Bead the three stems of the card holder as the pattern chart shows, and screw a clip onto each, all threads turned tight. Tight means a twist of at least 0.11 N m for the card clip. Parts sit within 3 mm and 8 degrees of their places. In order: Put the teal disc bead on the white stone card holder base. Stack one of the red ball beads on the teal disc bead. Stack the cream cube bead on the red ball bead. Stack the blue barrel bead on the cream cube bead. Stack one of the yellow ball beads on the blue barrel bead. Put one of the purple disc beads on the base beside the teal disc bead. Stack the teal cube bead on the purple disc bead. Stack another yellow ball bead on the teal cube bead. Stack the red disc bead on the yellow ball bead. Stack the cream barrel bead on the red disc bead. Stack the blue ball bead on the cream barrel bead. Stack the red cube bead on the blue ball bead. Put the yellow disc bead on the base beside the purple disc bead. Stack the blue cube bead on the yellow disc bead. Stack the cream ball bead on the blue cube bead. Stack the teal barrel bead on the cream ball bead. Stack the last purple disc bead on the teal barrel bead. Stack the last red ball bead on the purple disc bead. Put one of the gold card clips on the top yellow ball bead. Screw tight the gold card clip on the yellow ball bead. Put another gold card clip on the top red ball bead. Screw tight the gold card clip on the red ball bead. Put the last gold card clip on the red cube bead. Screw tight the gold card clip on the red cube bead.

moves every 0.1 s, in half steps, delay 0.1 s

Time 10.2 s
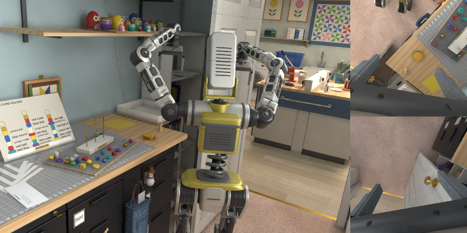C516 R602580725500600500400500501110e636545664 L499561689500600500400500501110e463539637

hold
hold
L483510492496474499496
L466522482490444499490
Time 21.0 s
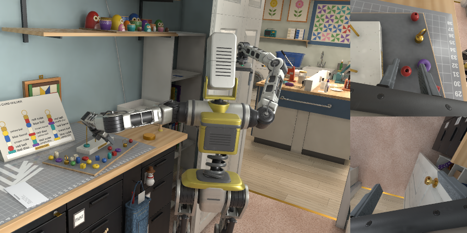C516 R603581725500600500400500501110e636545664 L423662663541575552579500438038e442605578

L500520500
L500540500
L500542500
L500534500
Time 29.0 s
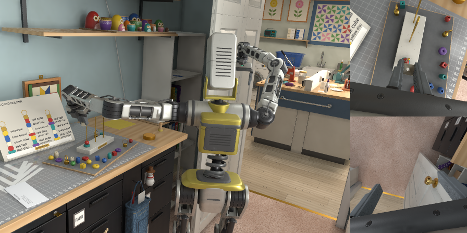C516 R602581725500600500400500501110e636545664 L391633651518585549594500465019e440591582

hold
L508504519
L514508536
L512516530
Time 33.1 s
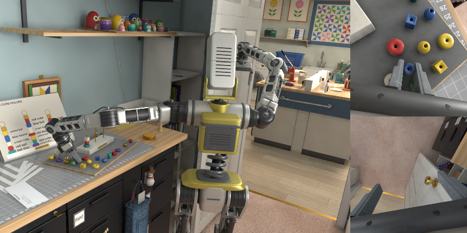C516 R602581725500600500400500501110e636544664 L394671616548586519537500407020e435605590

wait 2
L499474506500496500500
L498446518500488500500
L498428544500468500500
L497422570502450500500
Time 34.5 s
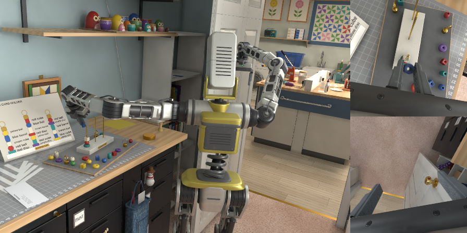C516 R603581725500600500400500501110e636544664 L391633650518586548593500464020e440591582

L500500502500498500500
hold
hold
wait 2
L498500498
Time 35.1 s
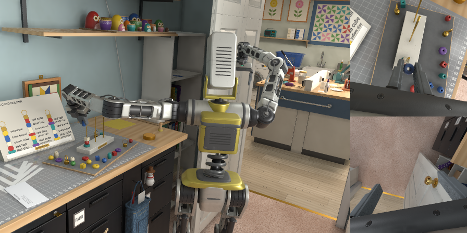C516 R602581725500600500400500501110e636544664 L391633650518586548594500466020e440590582

hold
hold
hold
L508502519
L514506534
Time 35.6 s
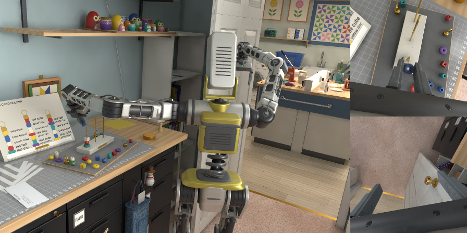C516 R602581725500600500400500501110e636544664 L391633650518586548594500465020e440590582

L512512532
L506522517
L501538506
L500554500
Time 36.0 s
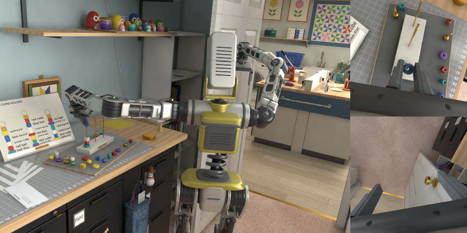C516 R603581725500600500400500501110e636544664 L393636655518586548594500465020e439590583

L500566500
L500566500500500500514
L500542500
hold
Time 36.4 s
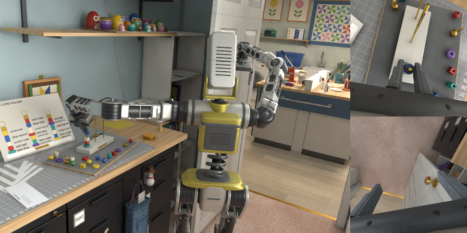C516 R602581725500600500400500501110e636544664 L393649656518586548594500465028e439594583

hold
L500500500
hold
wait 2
L492492467502500500500
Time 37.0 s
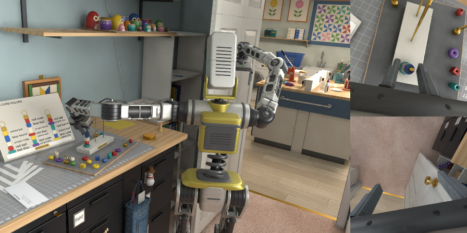C516 R602581725500600500400500501110e636544664 L393650656518586548594500465034e438594583

L489488430506500499500e520508466
L507504400511500495500e540524441
L532528389515500494504
L549546387517500494500
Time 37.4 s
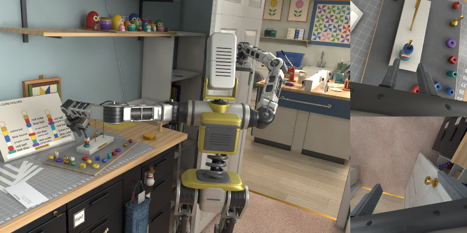C516 R602581725500600500400500501110e636545664 L393650643519584551594500465034e443596576

L556552394517500494500
L551546418513502494500e552510454
L540536437511502495500e527454481
L523522461e506440497
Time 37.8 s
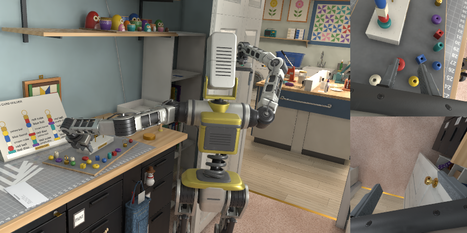C516 R602581725500600500400500501110e636544664 L402658623522577561594500466038e456602562

Le500470502
hold
hold
hold
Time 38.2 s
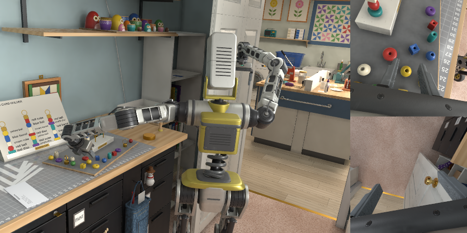C516 R602581725500600500400500501110e636544664 L406662616523574563594500465038e457595562

hold
L500520500e493500505
L500538500e484498512
L500542500e480498516
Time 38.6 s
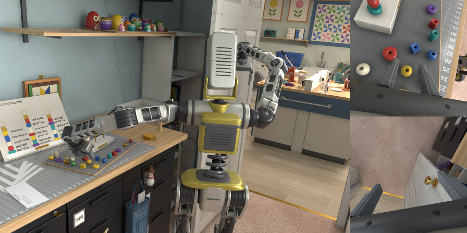C516 R603580725500600500400500501110e636544664 L406665616523574563594500465038e457595562

L500534500e484496514
L500520500
hold
hold
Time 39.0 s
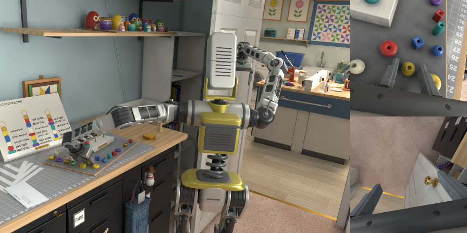C516 R602581725500600500400500501110e636544664 L406671617523574563594500465038e454594565

L500500500500500500462
hold
hold
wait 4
L497472508
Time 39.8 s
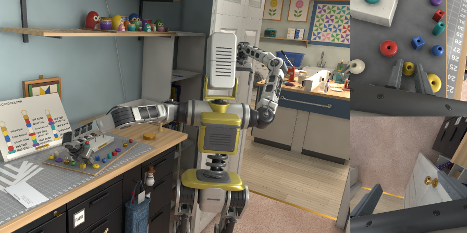C516 R602581725500600500400500501110e636544664 L406671616523574563594500465023e454595565

L492444519
L480426544
L469422569
L461420582
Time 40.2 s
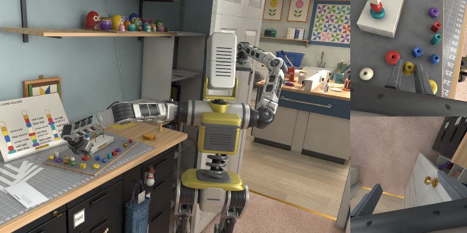C516 R603581725500600500400500501110e636544664 L404661621523574563594500465023e453589566

L461420584
L463420584
L464422580
L469436567
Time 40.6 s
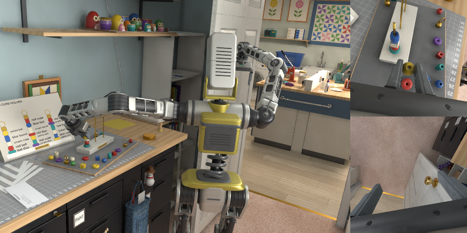C516 R602581725500600500400500501110e636544664 L397646636524575562594500465023e446582576

L477452552
L486472528
hold
hold
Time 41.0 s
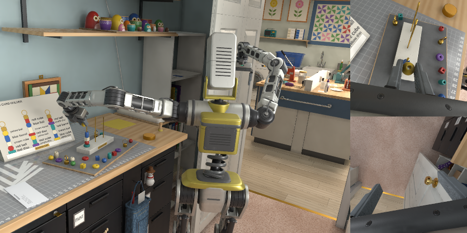C516 R602581725500600500400500501110e636544664 L391633650524575562594500465023e442580583

hold
L507502521
L515506538
L512516532
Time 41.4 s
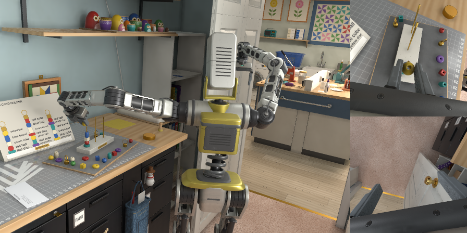C516 R602580725500600500400500501110e636544664 L391633651523574563594500465023e441580584

L504524513500498500500
L501540504
L500552500500500500515
L500536500
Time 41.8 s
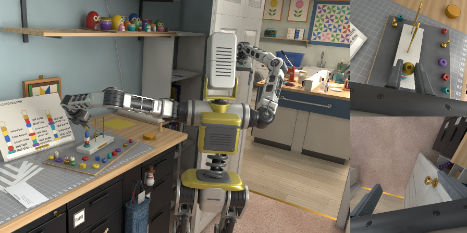C516 R603581725500600500400500501110e636544664 L393640656523574563594500466023e440581584

hold
hold
L500500500
hold
hold
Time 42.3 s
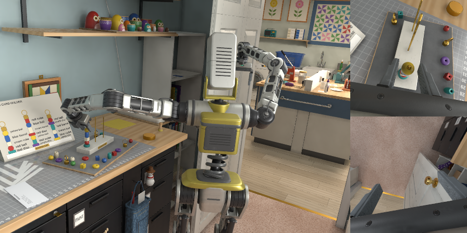C516 R602581725500600500400500501110e636544664 L393643656523574563594500465038e440583585

hold
L495490473
L496482449
L532480442
L574488455500500500509
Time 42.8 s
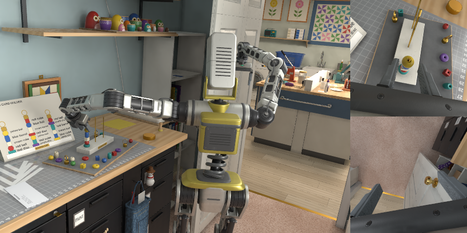C516 R602581725500600500400500501110e636544664 L393641650523574563594500465038e441582582

L599508484
L603530513
L596552536
L584562549
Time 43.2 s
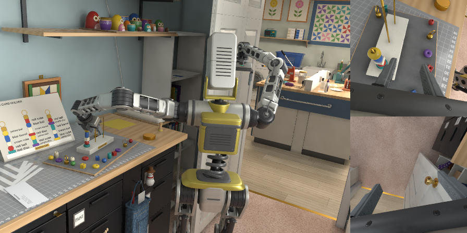C516 R603581725500600500400500501110e636544664 L411643646523574563594501466047e452577571

L580566555
L576566554
L563556544
L546540534
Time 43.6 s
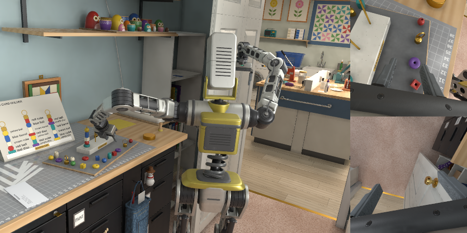C516 R602581725500600500400500501110e636544664 L428657657523574563594500465047e451578572

L524522517
hold
L500500500
hold
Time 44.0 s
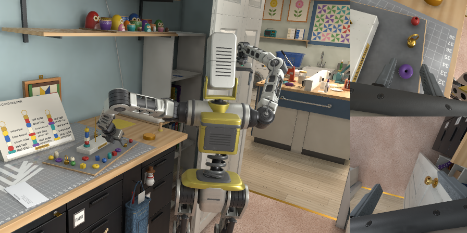C516 R602581725500600500400500501110e636544664 L435662661523574563594500465047e448579575

hold
hold
hold
L500500502
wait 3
L500520500
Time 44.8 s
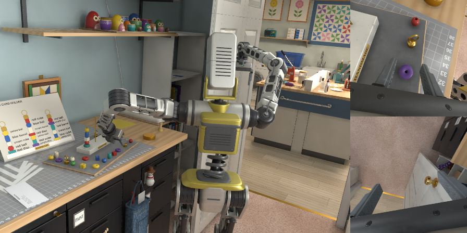C516 R602581725500600500400500501110e636544664 L435662662523574563594500465047e448579575

L500540500
L500544500
L500536500
L500522500
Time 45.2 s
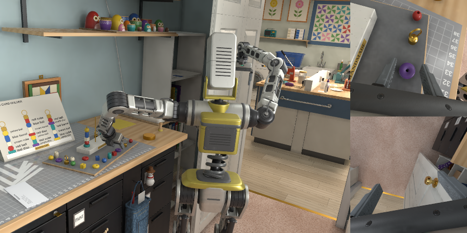C516 R602581725500600500400500501110e636544664 L435669662523574563594500465047e446583576

hold
hold
L500498498500500500460
L500500498500500500460
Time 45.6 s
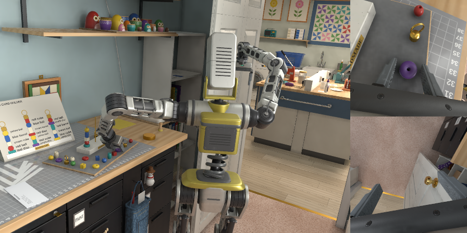C516 R602581725500600500400500501110e636544664 L435671662523574563594500465047e445584577

L500500500500500500464
hold
hold
hold
L494470503500492500500
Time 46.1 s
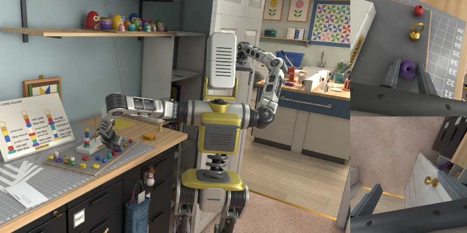C516 R602581725500600500400500501110e636544664 L434671662523574563594500465032e445584577

L485442506500480500500
L472430513500458500500
L459434519500438500500
L451436520500428500500
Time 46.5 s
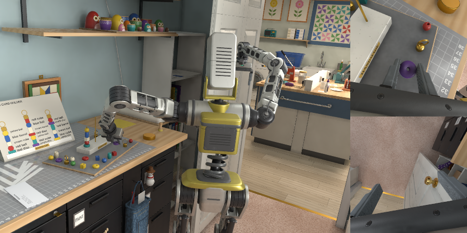C516 R603581725500600500400500501110e636544664 L430660664509575566599500487032e448576576

L447436517502428500500
L448434515502428500500
L452438514502430500500
L466454512502448500500e526434566
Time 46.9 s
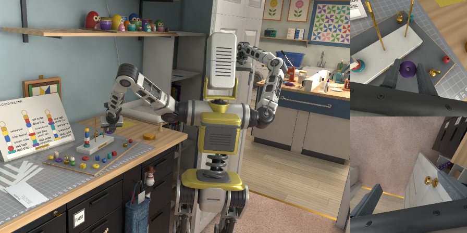C516 R602580725500600500400500501110e636544664 L419646667474574561592500539032e454555587

L479472507502468500500e511476524
L483480504500478500500e503500492
L486482502500480500500e500508484
L488484502500480500500e500508486
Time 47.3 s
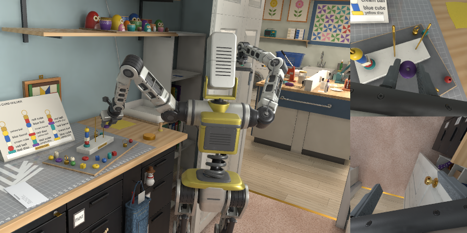C516 R602581725500600500400500501110e636544664 L414640669459574554580500560032e457546595

L488484502500480500500e499504494
L486480502500476498500e502498502
L471462504500458500500e498496512
L461448507500440500500e488504515
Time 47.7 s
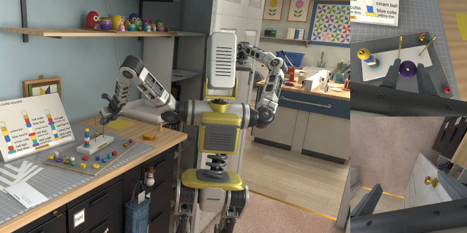C516 R602581725500600500400500501110e636544664 L411636670451574546568500573032e458547594

L467450508500442500500e476516511
L475462505500454498500e471526504
L486478502500474500500e480520501
Le492508501
